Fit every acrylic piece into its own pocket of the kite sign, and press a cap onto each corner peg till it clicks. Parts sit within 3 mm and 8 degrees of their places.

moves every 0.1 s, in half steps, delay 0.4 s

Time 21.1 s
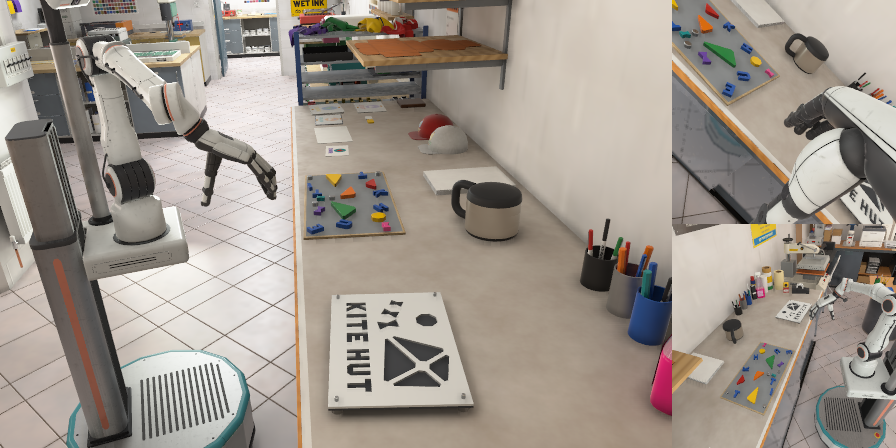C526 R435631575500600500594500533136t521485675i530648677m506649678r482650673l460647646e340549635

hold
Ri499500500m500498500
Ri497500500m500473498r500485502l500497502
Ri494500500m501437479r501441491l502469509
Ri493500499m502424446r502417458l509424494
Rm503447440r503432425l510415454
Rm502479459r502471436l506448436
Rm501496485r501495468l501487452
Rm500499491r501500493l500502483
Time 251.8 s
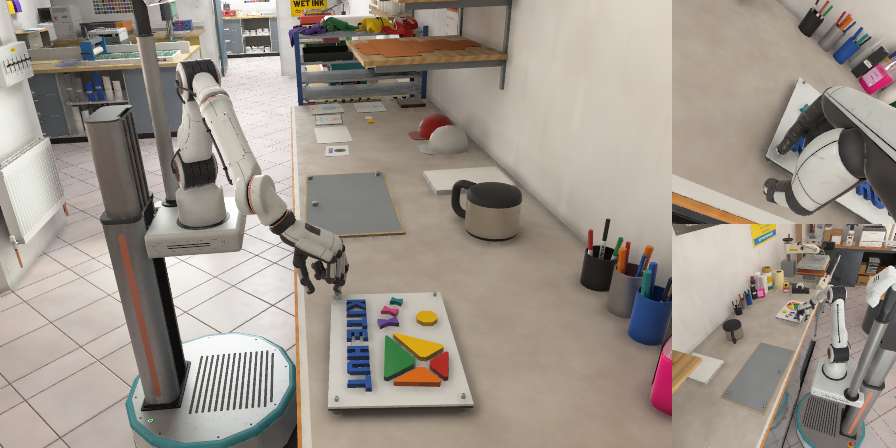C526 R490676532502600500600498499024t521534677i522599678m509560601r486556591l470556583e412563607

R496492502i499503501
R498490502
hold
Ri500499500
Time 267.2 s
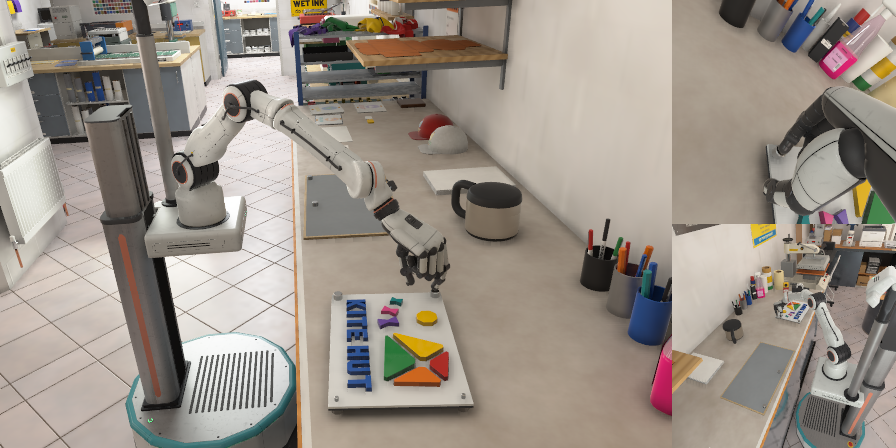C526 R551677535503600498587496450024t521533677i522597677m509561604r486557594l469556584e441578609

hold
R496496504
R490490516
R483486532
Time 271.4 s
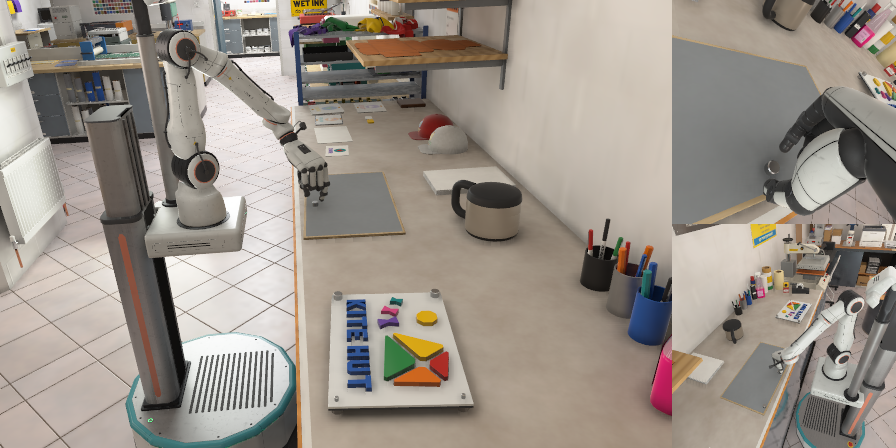C526 R479678686501600500576499435026t521533677i521600678m509562605r486557594l469556584e390548651

R498532496
R500528498t500506500i500493500
R500514498500500500500t500505500i500493500
Rt500505500i501493500
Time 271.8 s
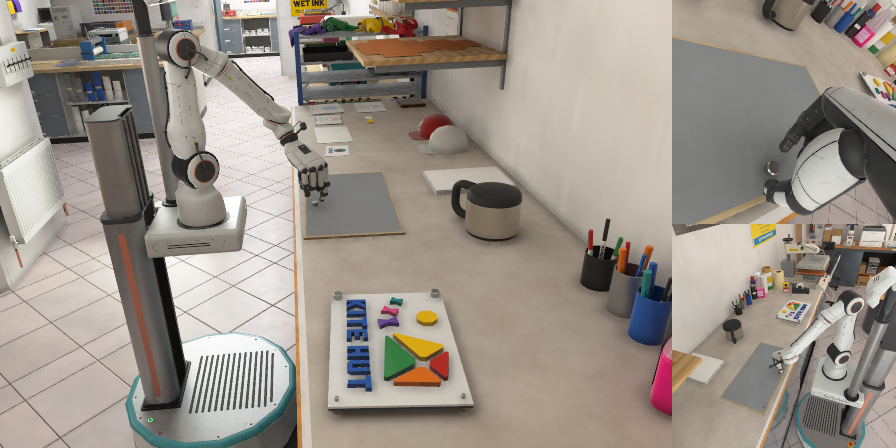C526 R479678686501600500576499435026t521533677i521600678m509562605r486557594l469556584e390548651

R500500498t500505500i501492500
Rt500505499i501492499
Rt500505500i501492499
Rt500501499i500496499
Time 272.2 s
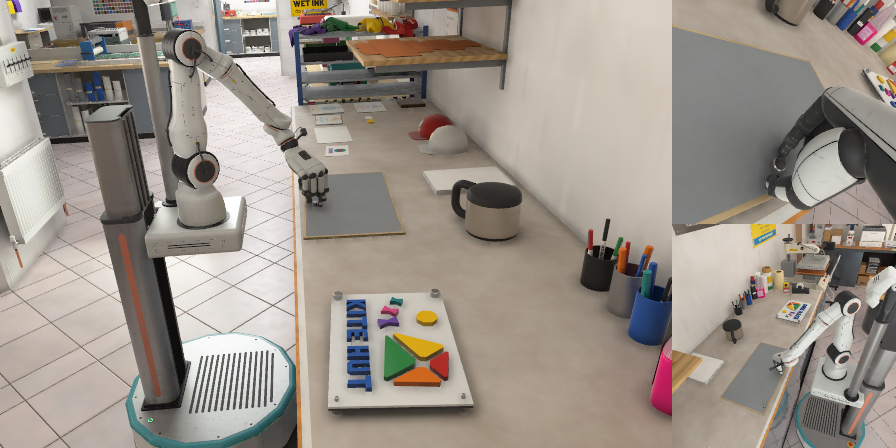C526 R479683686500600500576499435015t522541677i522592679m509562605r486557594l469556584e393548654

Rt500505499i501493498m500500498r500500498l501500499
Rt500506498i501492497m500499495r500500496l501501496
Rt501507498i501493498r500500496
Rm500500495r500500496l501501496
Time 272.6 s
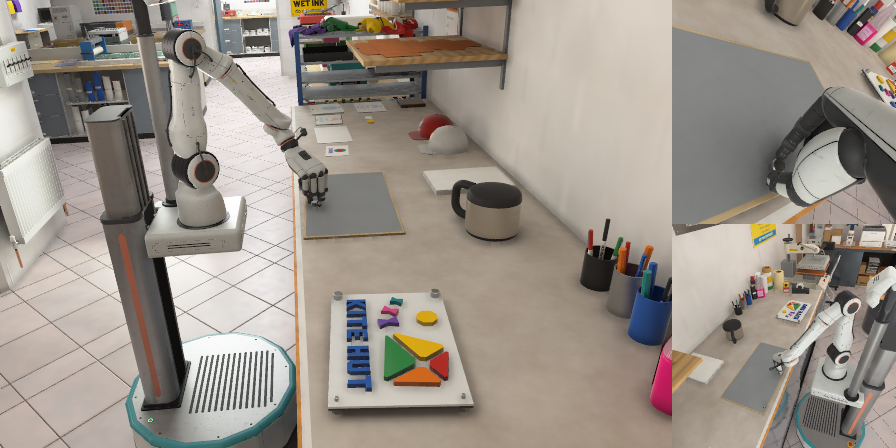C526 R479683686501600500576499435007t522545677i522585679m509562605r486557594l469556584e393548654

Rm500500495r500500496l500501497
Rr500501496l500501497
R500490498m500500496r500501496l500501497
R498478498
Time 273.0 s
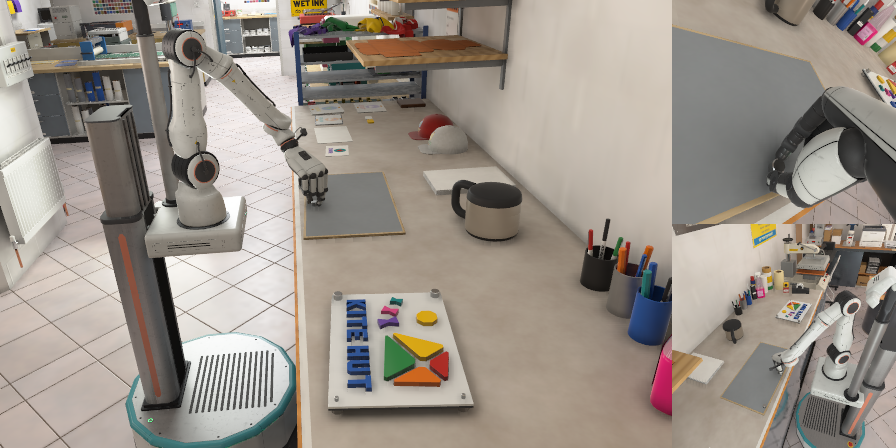C526 R479684686501600500576499435006t521545677i522583678m509561601r486557590l470557581e393548654

R500460498m500501497r500501497l500500498
R500448500
R500450500
R500464498
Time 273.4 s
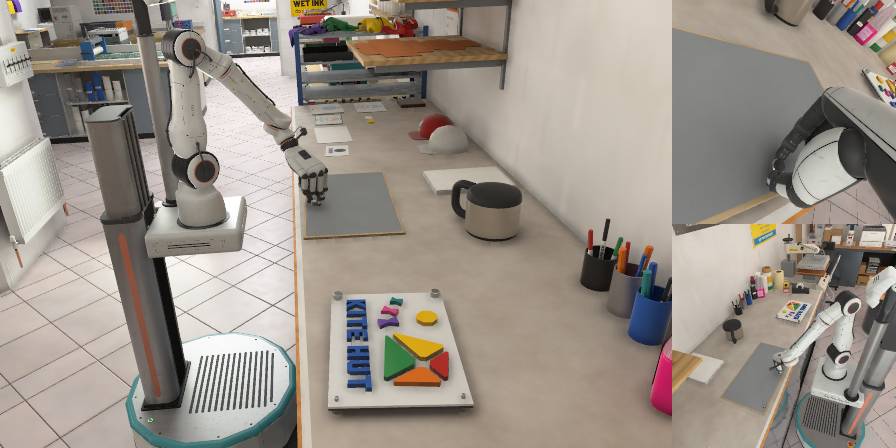C526 R479682686501600500576499435006t522545676i522584679m509562595r486558585l469558576e393548654

R500480498
hold
hold
hold
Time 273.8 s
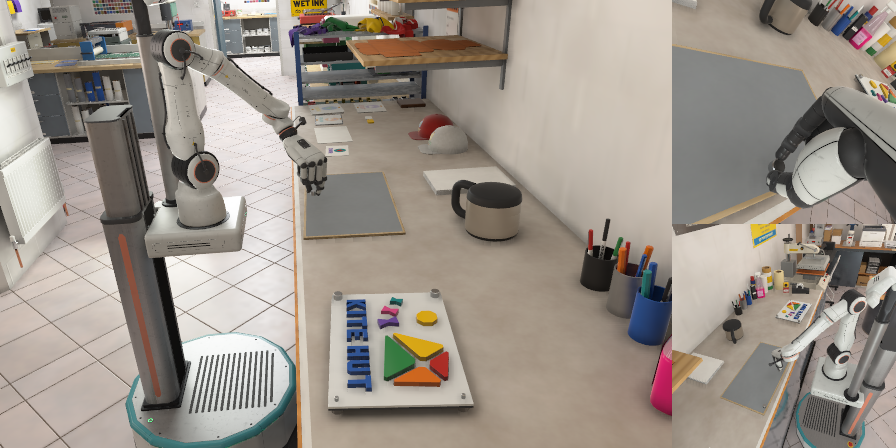C526 R479673686501600500576499435007t522545676i522584679m509563593r486559583l469558575e387548648

B500497500
B500489500
B500477500
B500465500
B500455500
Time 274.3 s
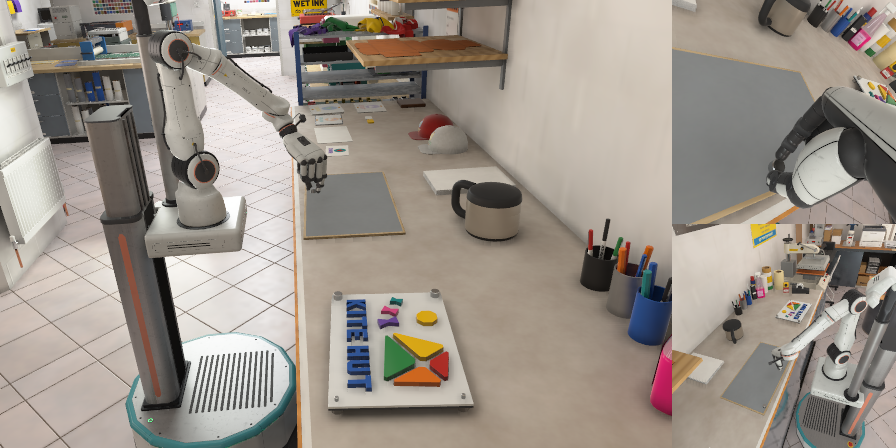C526 R479671686500600500576499435007t522545676i522584679m509563593r486559583l469558575e386548647

B500447500
B500440500
B500437500
B501436500
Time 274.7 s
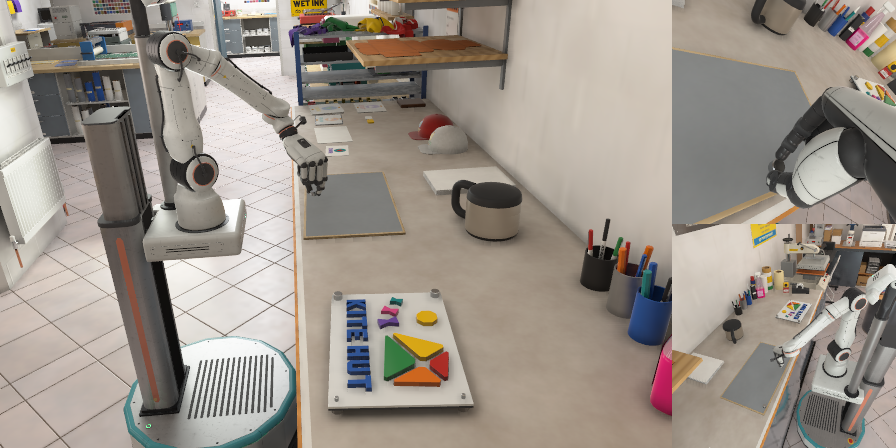C526 R479671677501600499576499435007t522545676i522584679m509563593r486559583l469558575e386548638

B501436499
B500438499
B500446500
B500453500
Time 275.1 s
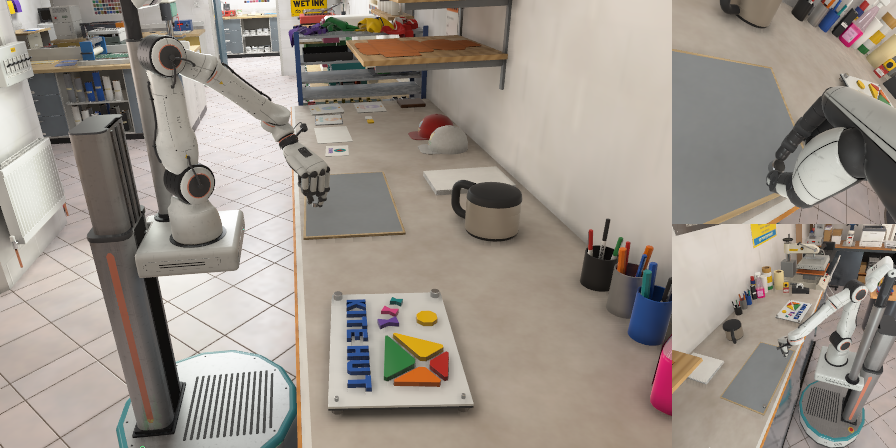C526 R481671652500600500576499435007t522545676i522584679m509563593r486559583l469558575e389548613

B500463500
B500474500
B500486500
hold
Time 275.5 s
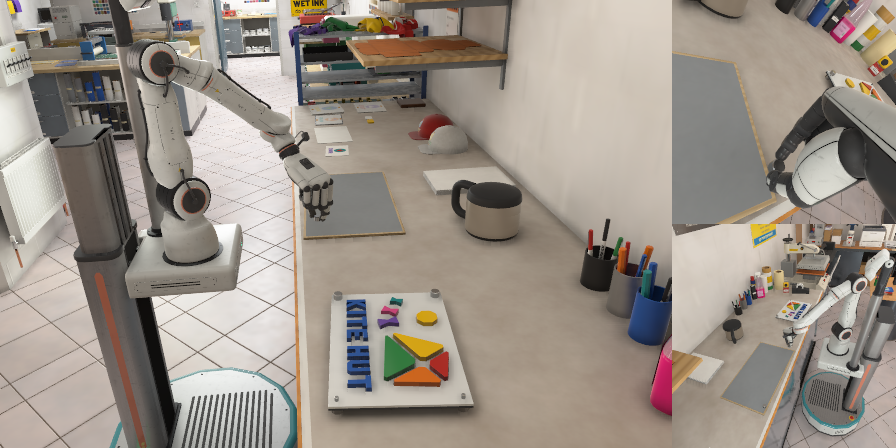C526 R484671625500600500576500435007t522545676i522584679m509563593r486559583l469558575e391548587

hold
hold
hold
hold
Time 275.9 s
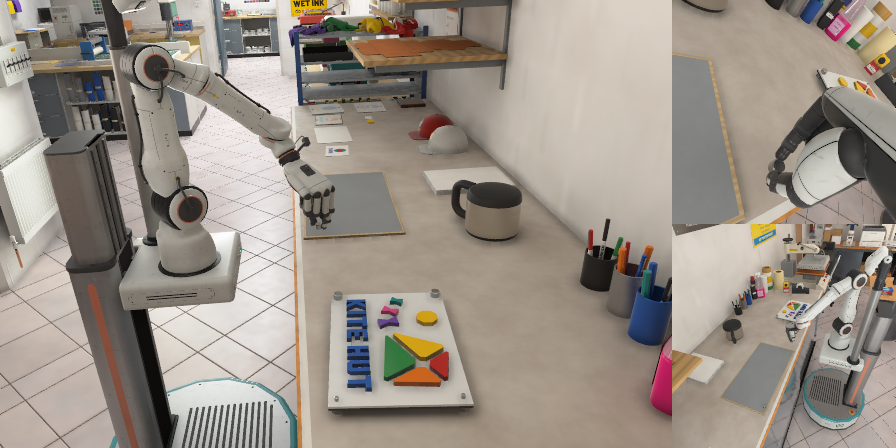C526 R485671613500600500576500435007t522545676i522584679m509563593r486559583l469558575e392548575

R506498484
R513498464
R522498433500498500500
R530500407500496500500
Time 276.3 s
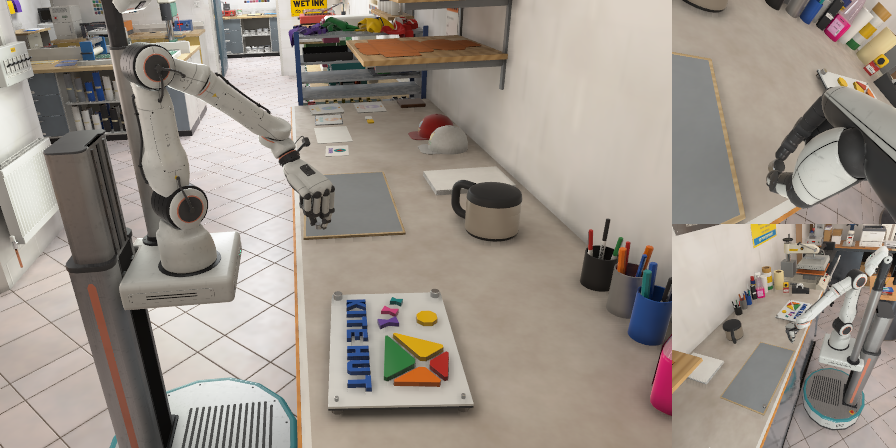C526 R485671614500600500576499435007t522545676i522584679m509563593r486559583l469558575e392548575

R533498389500496498500
R537498377
R535498373498498496500
R531498373496496496500
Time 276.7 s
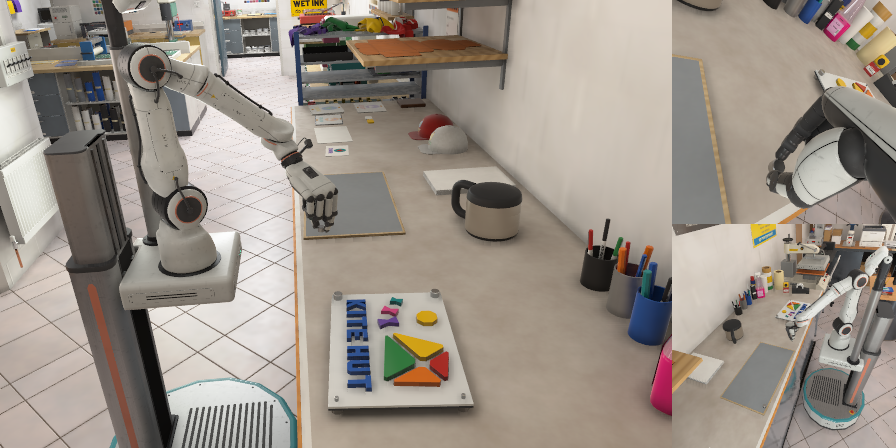C526 R488671606500600500577500436007t522545676i522584679m509563593r486559583l469558575e389548574

R527496373
R527496371496498498500
R523496371496498498500
R519496372496498496500
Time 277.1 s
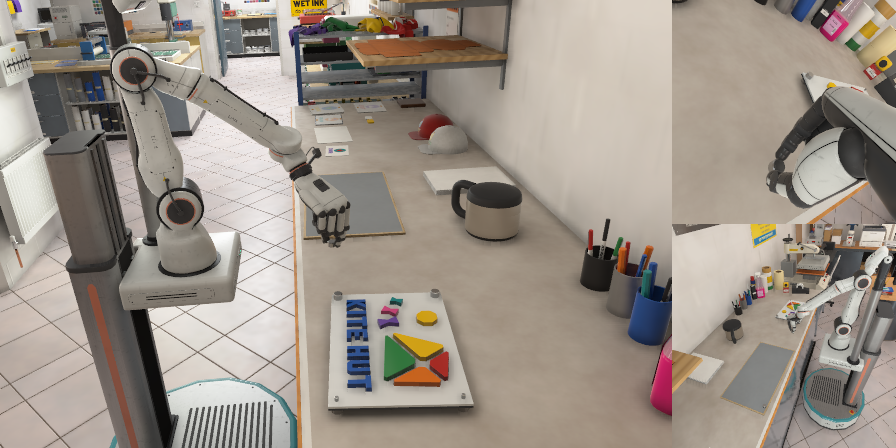C526 R495671585499600501578502438007t522545676i522584679m509563593r486559583l469558575e384549575

R515496370496498496500
R513496370496498498500
R509494380494498498500
R505494394494498498500
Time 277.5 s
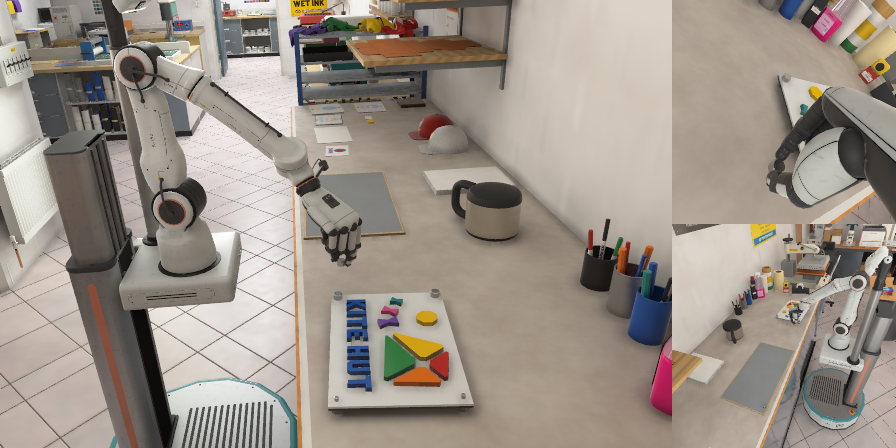C526 R502671554499600502581502441007t522545676i522584679m509563593r486559583l469558575e388548579

R502494398496498498500
R500496398496498498500
R497498396496498498500
R495498392498498500500
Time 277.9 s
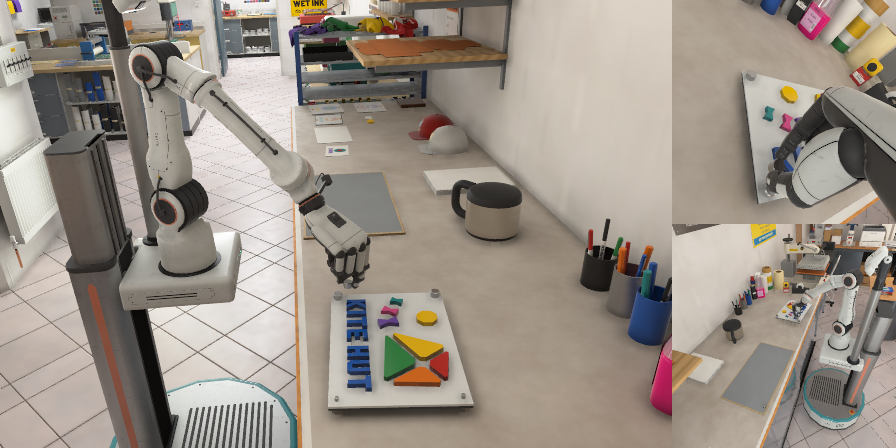C526 R505671528500600502582501443007t522545676i522584679m509563593r486559583l469558575e398548577

R493498388498498500500
R491498382496496500500
R489500378
R485500374498498498500
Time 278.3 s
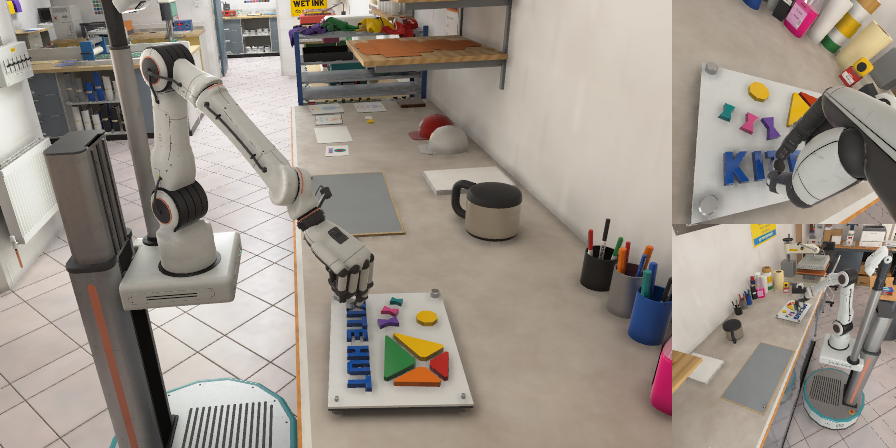C526 R506671510500600501583500444007t522545676i522584679m509563593r486559583l469558575e406549571

R481502374498496498500
R477504379
R477508389498498500500
R480510410498498498500
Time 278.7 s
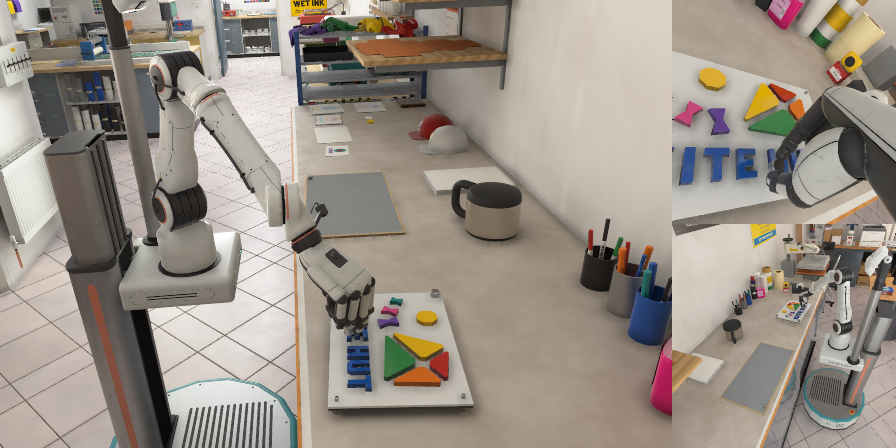C526 R504671481500600500585501447007t522545676i522584679m509563593r486559583l469558575e414552559

R482514430496498498500
R487514456
R493512478
R498506494
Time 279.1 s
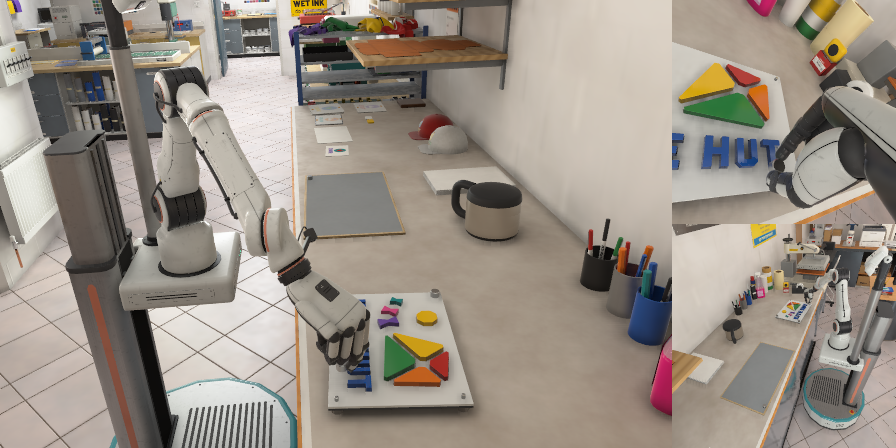C526 R500672455500600501586501449007t522545676i522584679m509563593r486559583l469558575e419559543

hold
hold
hold
hold
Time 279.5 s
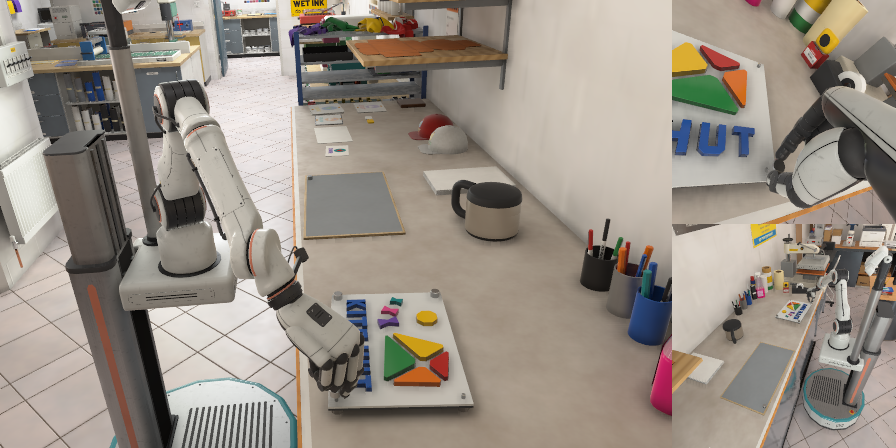C526 R497676443500600500587500450007t522545676i522584679m509563593r486559583l469558575e420563535

hold
R498498506
hold
R500498504
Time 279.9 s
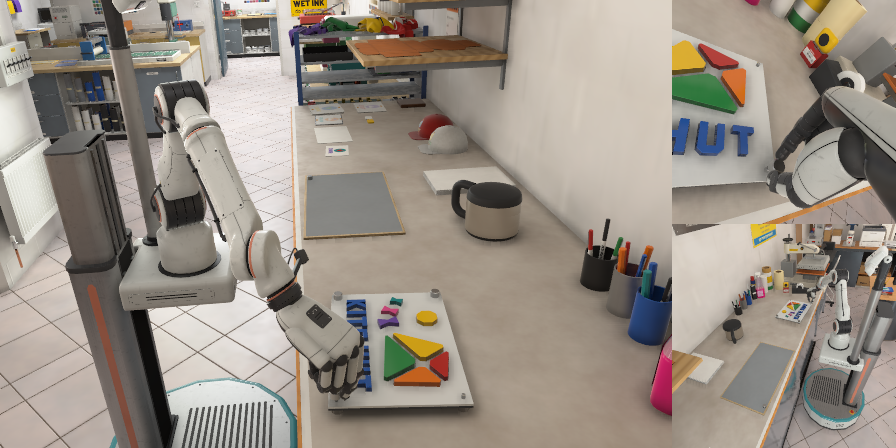C526 R497676443501600499587499450007t522545676i522584679m509563593r486559583l469558575e420563535

hold
hold
hold
R500498504
R500500506
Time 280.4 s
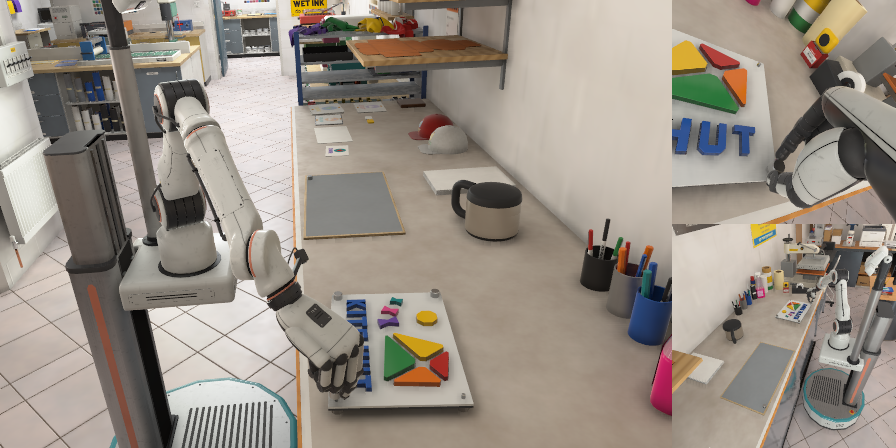C526 R497676444501600499587499450007t522545676i522584679m509563593r486559583l469558575e420563535

R500500506
R500500506
R500500504
R500502502
R500504502
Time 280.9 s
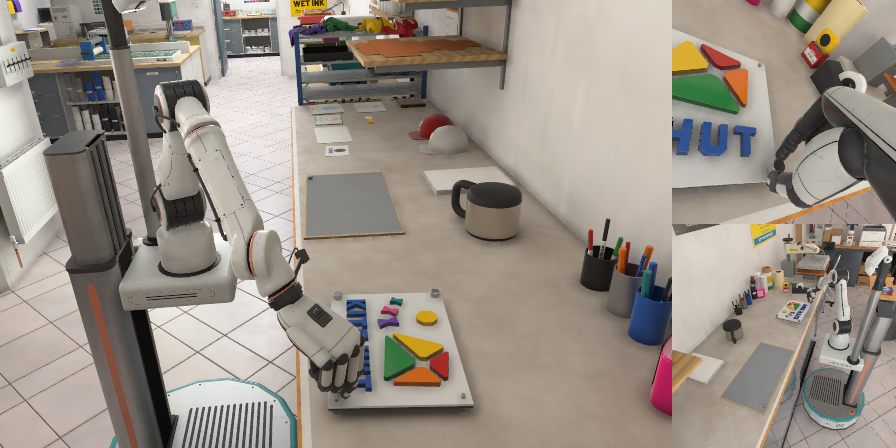C526 R497676444501600499587499450007t522545676i522584679m509563593r486559583l469558575e420563536

R500506502
R498506502
R498506502
R498506502
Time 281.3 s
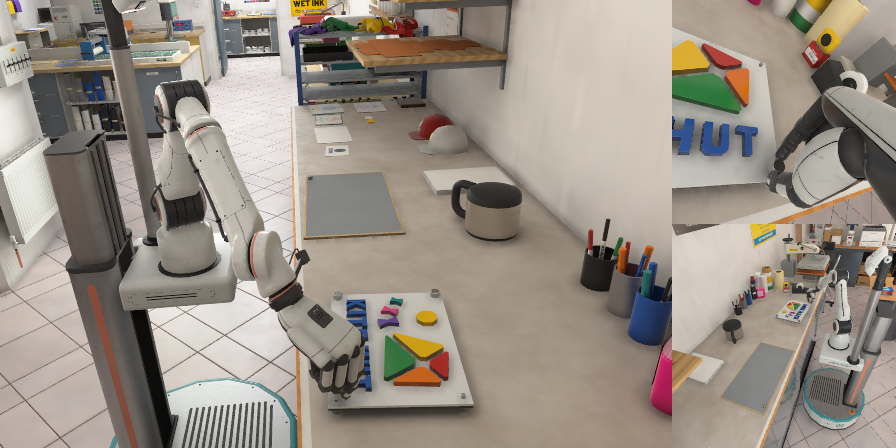C526 R498677445501600499587499450007t522545676i522584679m509563593r486559583l469558575e420563536

R500504502
hold
R500498502500500500500
hold
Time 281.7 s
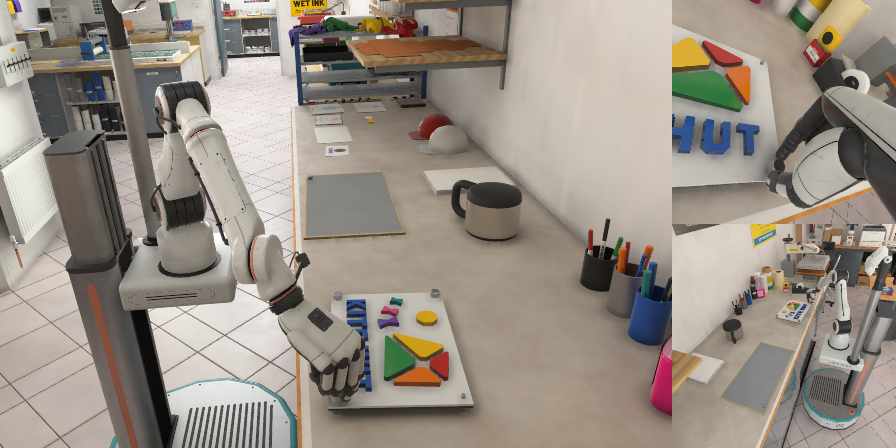C526 R498679445501600499587499450007t522545676i522584679m509563593r486559583l469558575e421564535

hold
R498496502t501504499i500497499
Rt500501500i500499500
R498494502t500499500i500501500
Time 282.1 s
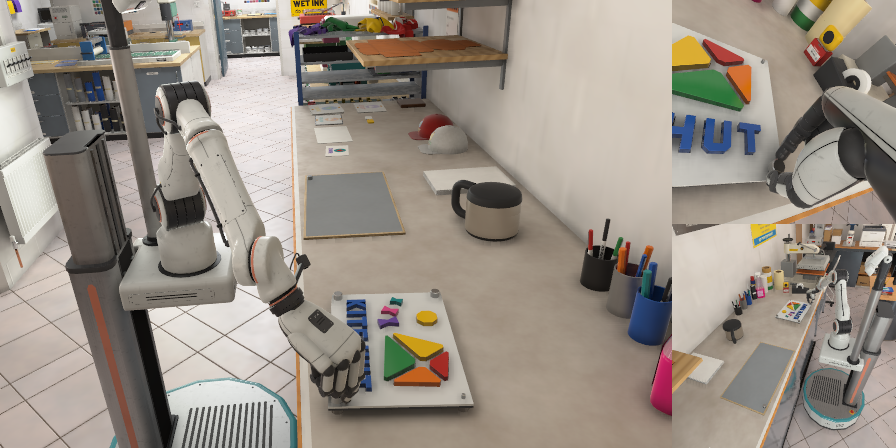C526 R498680445501600500587499450007t522545676i522584678m509563593r486559583l469558575e421564535

R498492502t500498500i500502500
R498484502t500498500i500502500
R492478506t500498500i499503500
R474478519t500493500i499510500m500500503r500499503l500499502
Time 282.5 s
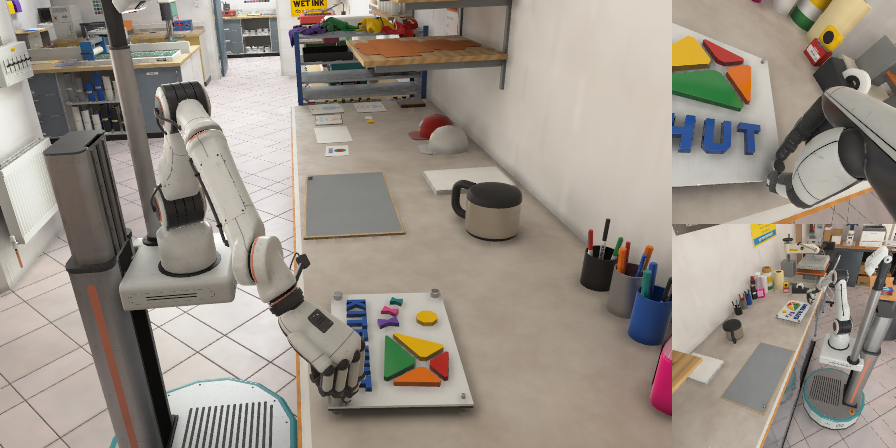C526 R498679445501600500587499450008t522544677i522584679m509563593r486559583l469558575e421564535

R459486527t500489500i499513499r500497505l500500504
R463494523t500493500m500500503r500499508l500500505
R476504515m500500503r500500506l500500504
R488512508m499500503r500501505
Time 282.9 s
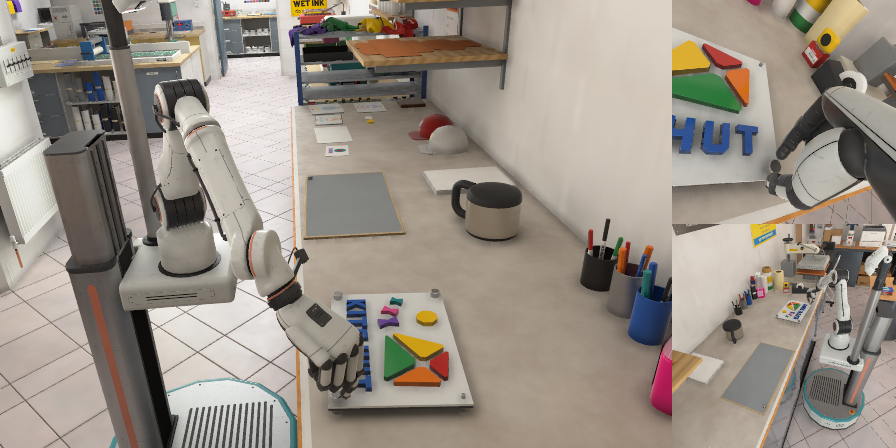C526 R496676445501600499587499450012t521542677i522587679m509563593r486559583l469558575e420563536

R496514504m499500503l501500502
R500514502m500500503r500500502l501500502
R498518502m500500503
R498518502m500500503l500499501
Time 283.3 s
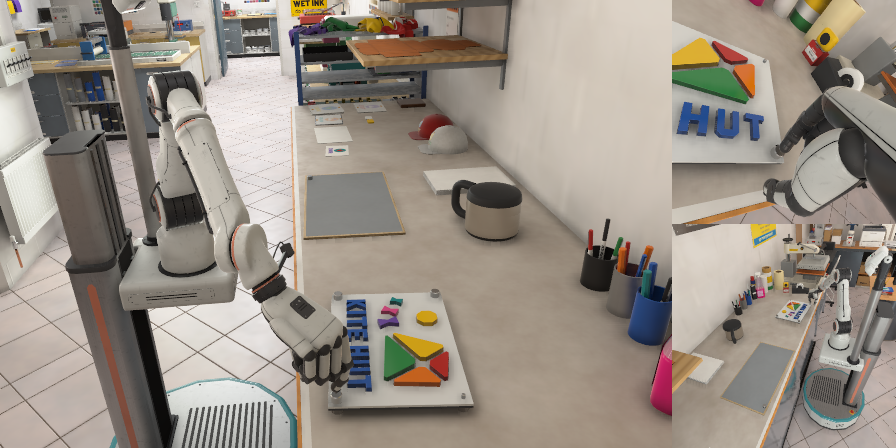C526 R490676449501600499587499450026t521533677i521599678m509562598r486557591l469557581e416559540

Ri499501501m500500503l500499501
R498502504m500500503
R496490504i499502502m500500503l501499501
R498488502i500502501
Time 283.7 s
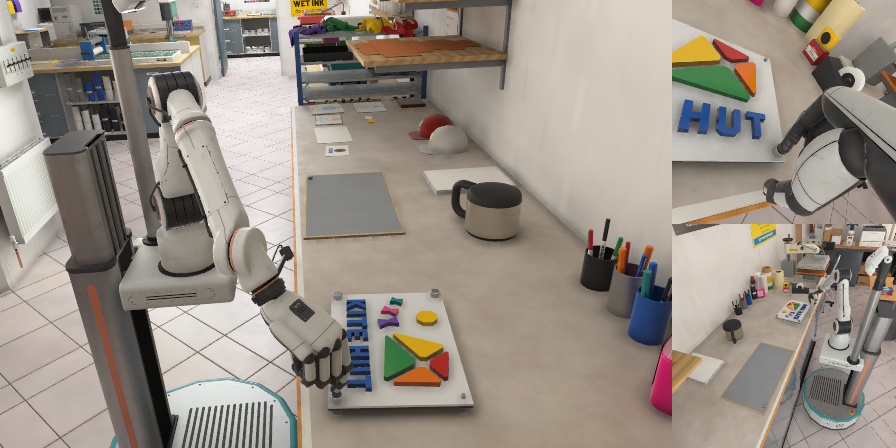C526 R490677449502600499587498450025t521533677i522598677m509562601r486557593l469557583e416559540

hold
Ri500499499
hold
R500498506
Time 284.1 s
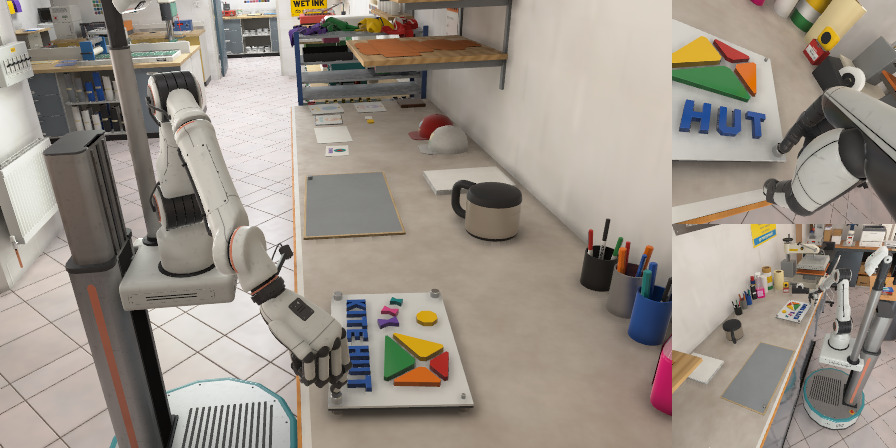C526 R489676449501600499587499450026t521533677i521600679m509562605r486557594l470556584e416559540

R502492518
R507488536
R516486568500496500500
R520488598500494500500
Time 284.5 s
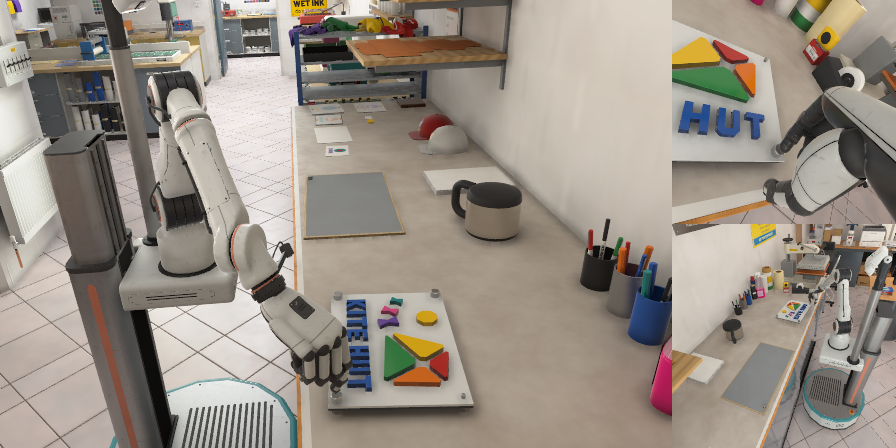C526 R490675449501600500587499450026t521533677i521600678m509562605r486557594l470556584e416559540

R525490619500492500500
R525494629500492500500
R525498631502492502500
R523498633502492500500
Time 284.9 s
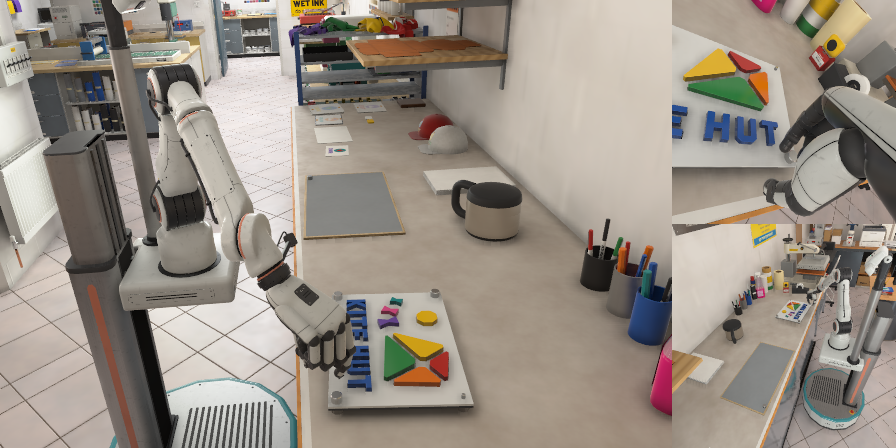C526 R492673460501600500588499452026t521533677i521600678m509562605r486557594l470556584e415556546

R521498630502492500500
R519500634502492500500
R519500634502492500500
R517498632504492500500
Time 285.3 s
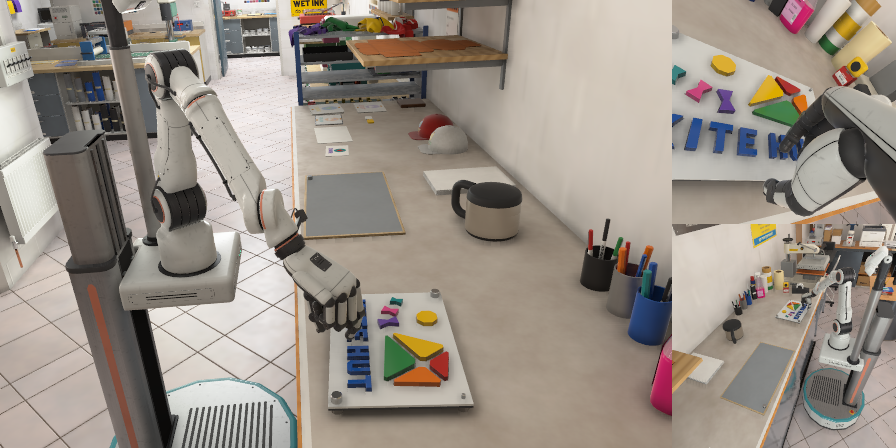C526 R498672487500600499590499456026t521533677i521600678m509562605r486557594l470556584e410551561

R513498626504492500500
R511498618504492500500
R511498612504492500500
R511498604504494500500
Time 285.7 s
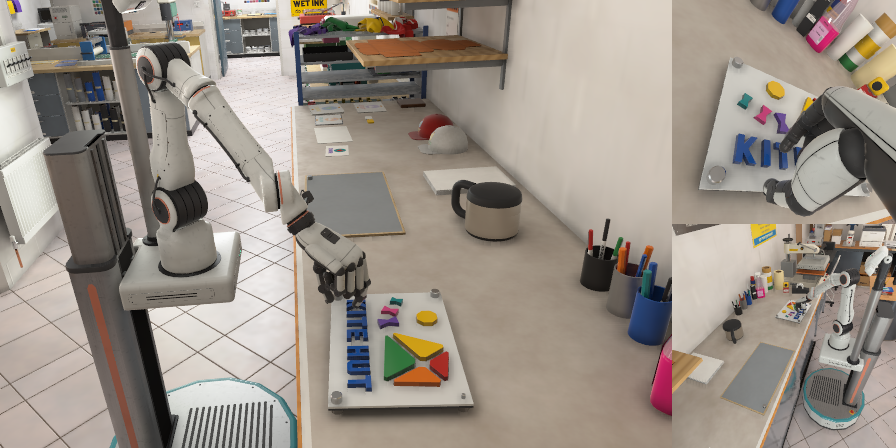C526 R501672512501600498592499460026t521533677i521600678m509562605r486557594l470556584e402548573

R509498604504494502500
R509498604502494502500
R507498606502494500500
R505502612504494500500
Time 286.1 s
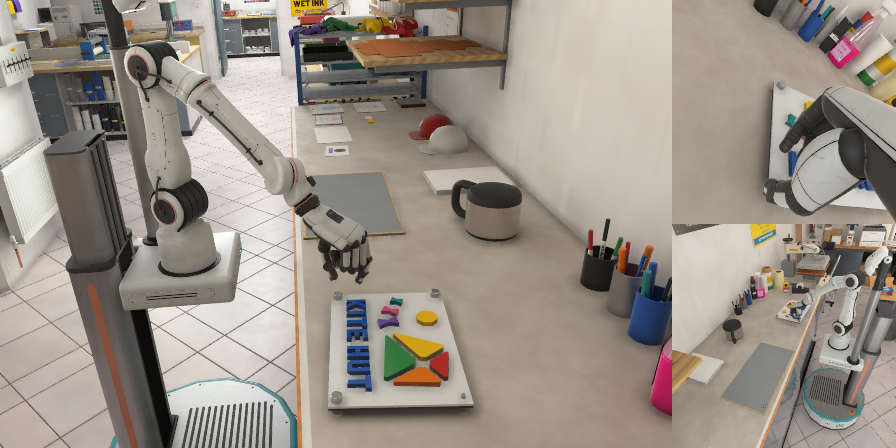C526 R504672540501600499594499466026t521533677i521600678m509562605r486557594l470556584e394548579

R505502620504492500500
R503502628502492500500
R499502632502492502500
R497502634504492502500
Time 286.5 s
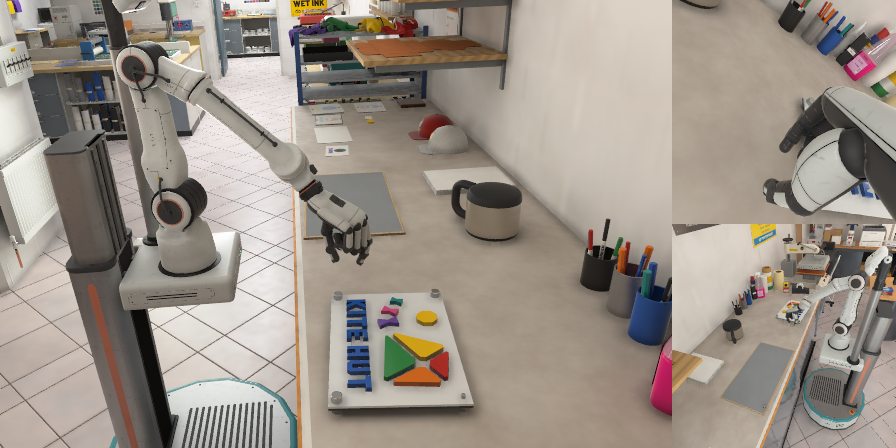C526 R505672562501600498595499470026t521533677i521600678m509562605r486557594l470556584e388548580

R495502632504492502500
R495502634504492502500
R493504632504492502500
R491502634504492502500
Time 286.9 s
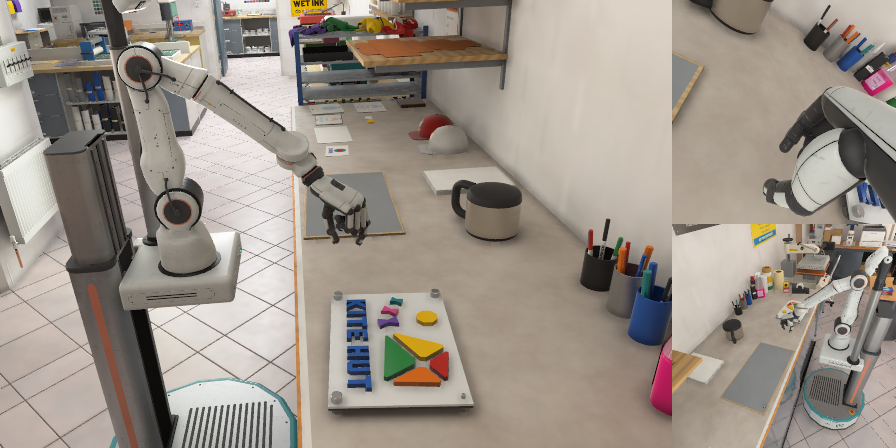C526 R505672586501600498597499475026t521533677i521600678m509562605r486557594l470556584e388548577

R487500634504492502500
R485500630504492502500
R485500630502490500500
R483498630502490500500
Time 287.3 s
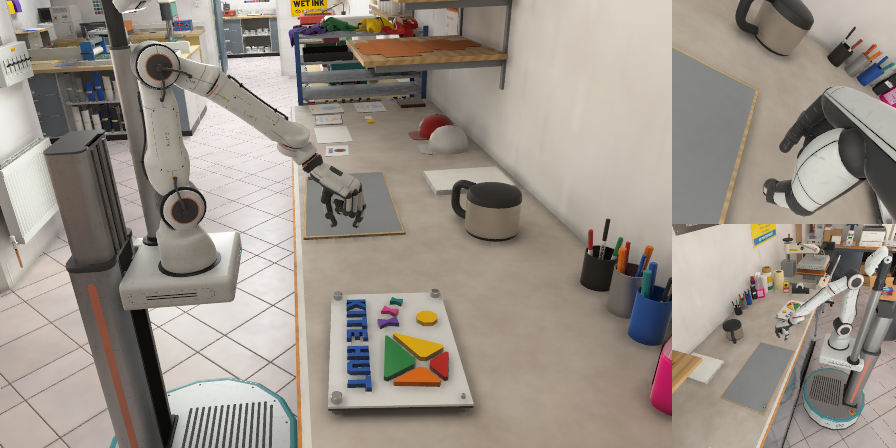C526 R504672619501600498598499480026t521533677i521600678m509562605r486557594l470556584e395548578

R479498631504492502500
R477500631504492502500
R475500633502492502500
R473500631502492502500
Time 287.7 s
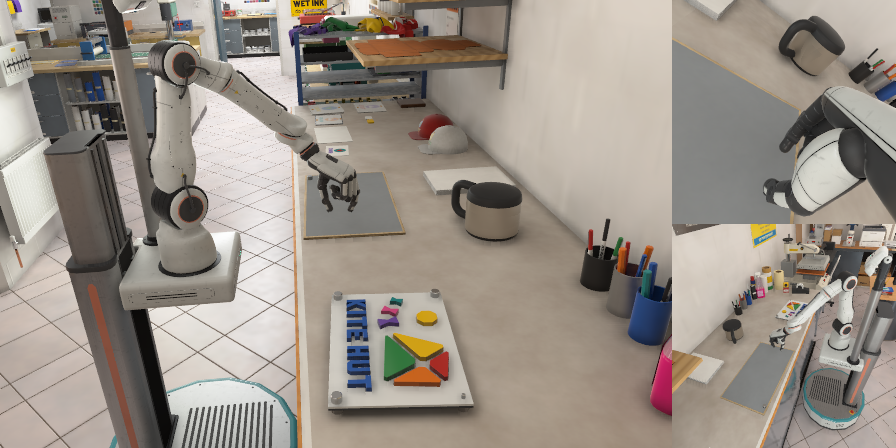C526 R501672643501600499599498486026t521533677i521600678m509562605r486557594l470556584e404549587

R471498627502492502500
R469498625502492500500
R467498625504492500500
R465498625504492502500
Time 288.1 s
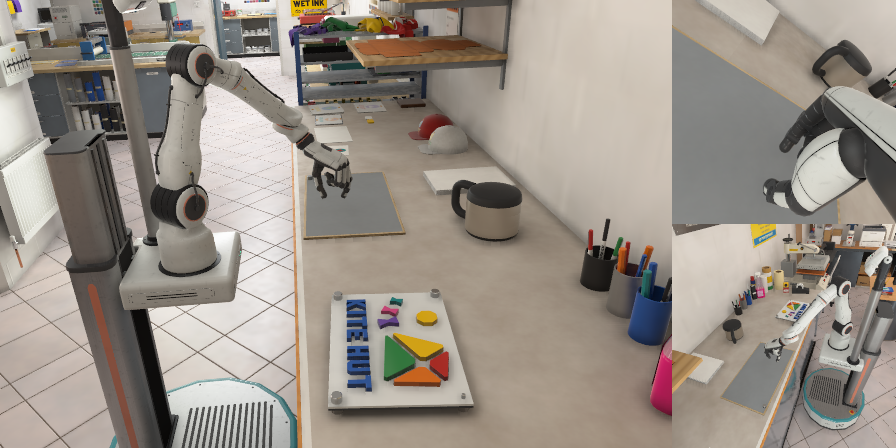C526 R495672676501600499600499492026t521533677i521600678m509562605r486557594l470556584e411552600

R463498625502490502500
R461500625502490500500
R457502623504492500500
R459504617504492500500
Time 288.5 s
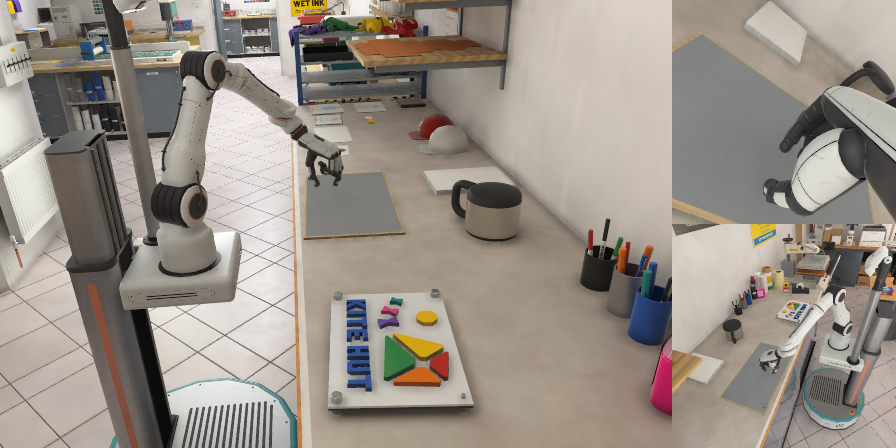C526 R488672703501600499600499497026t521533677i521600678m509562605r486557594l470556584e414558616

R459508611502492500500
R462514595502494500500
R470518575504494500500
R483518546
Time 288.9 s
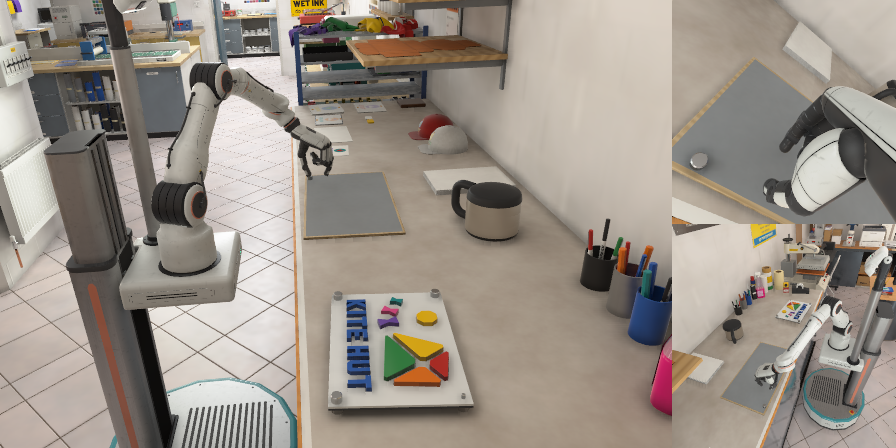C526 R479673731500600499600500503026t521533677i521600678m509562605r486557594l470556584e415569632

R491516522
R498510508
hold
hold
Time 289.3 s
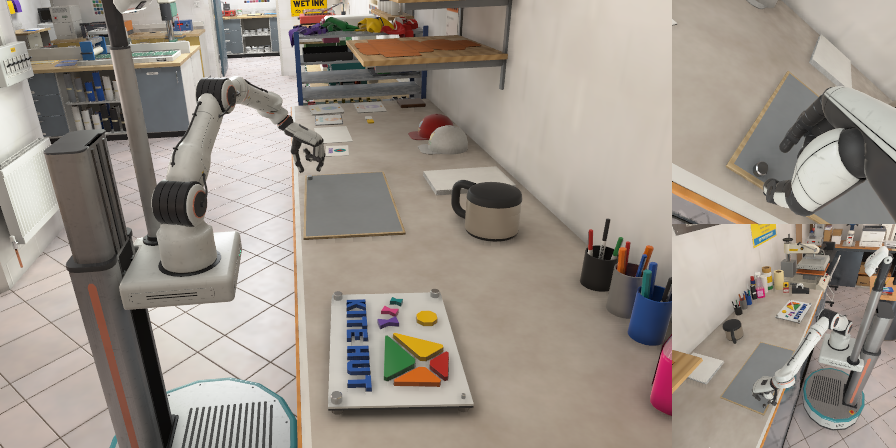C526 R472676750500600499600500508026t521533677i521600678m509562605r486557594l470556584e414582646

hold
hold
hold
R500498494
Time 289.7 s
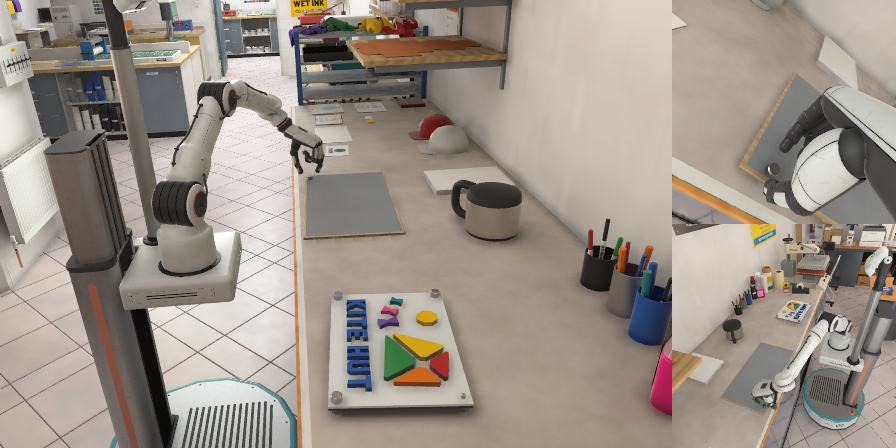C526 R471678752500600500600500508026t521533677i521600678m509562605r486557594l470556584e414585648

R500496492
hold
hold
hold
R498516498t500505500i500495500
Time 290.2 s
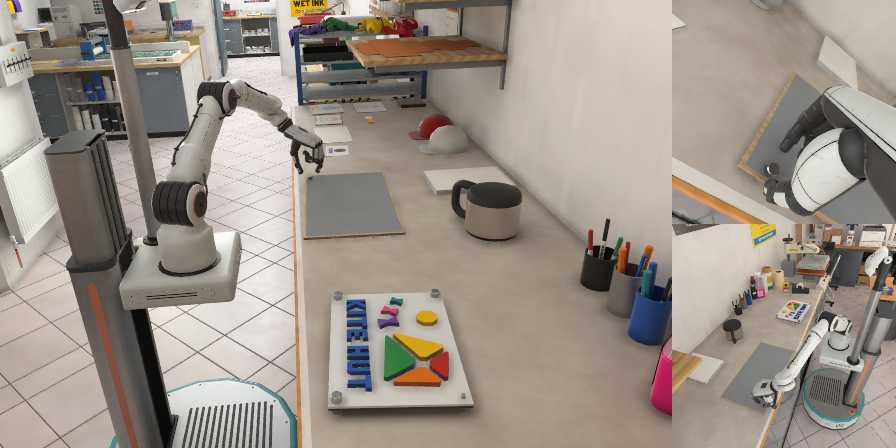C526 R472679752500600500600500508026t521533677i521600678m509562605r486557594l470556584e414584648

R498532498
R498530498t500505500i500495500
R498512498t500504500i500495500
Rt500504500i500495500
Rt500504500i500495500
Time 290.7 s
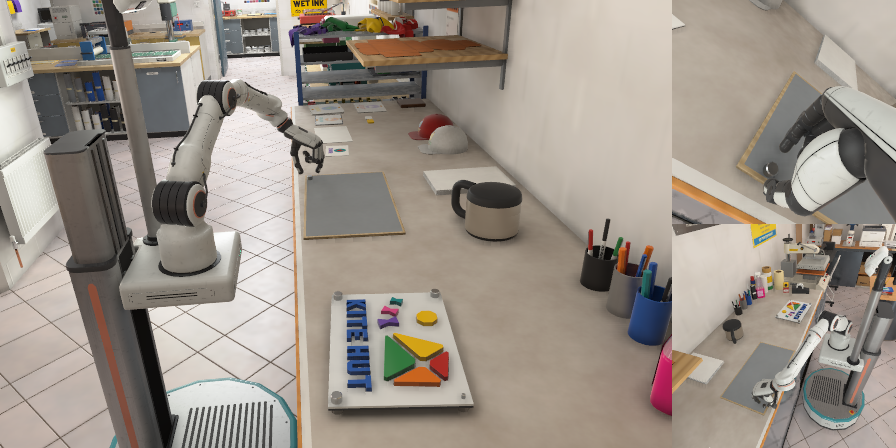C526 R472679751500600500600500508025t521534677i521599678m509562605r486557594l470556584e414584647

R500498498t500504500i500495500
Rt499504500i500495500
Rt499504500i500495500
Rt500505500i501494500
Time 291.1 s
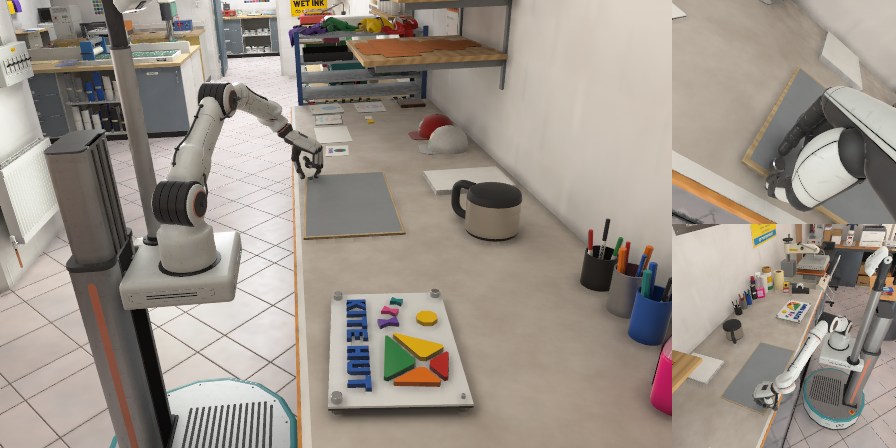C526 R471684751500600500600500508015t522541677i522592678m509562605r486557594l470556584e414585648

Rt501500500i500498500
Rt501504498i501495498m500500499r500500499l500500499
Rt501506498i501494497m500499495r500500496l500500496
Rt500507498i501494498l501500496
